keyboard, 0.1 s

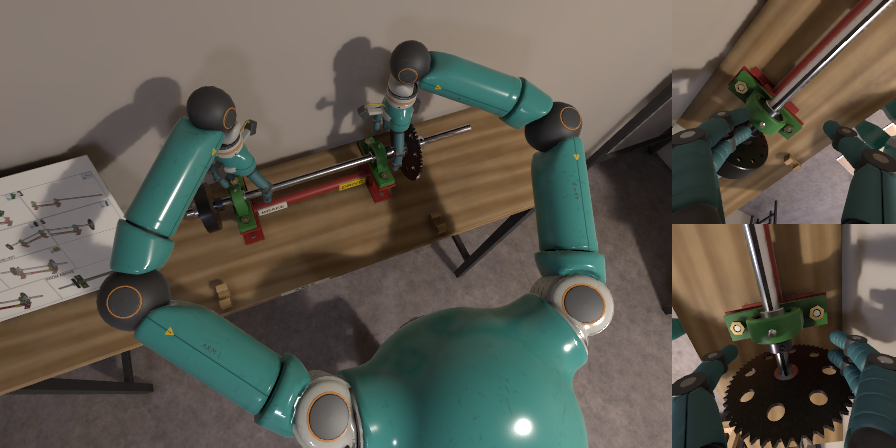R 131 708 535, -2 100 0, -21 0 98, 102, tips 0 -61 146, 12 58 147, -12 58 147. L -184 679 397, 1 100 1, 89 0 -46, 80, tips 0 53 145, 12 -44 146, -12 -45 146. Base. Camera 841, 1 91 42, 100 -1 0

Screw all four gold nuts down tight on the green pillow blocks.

R> a1 r2 w1 e1 x16 thumb 0 2 0 index 0 -3 0 middle 0 -3 0 L> a1 r2 s4 q7 x18 thumb 0 -2 -1 index 0 5 -6 middle 0 5 -7
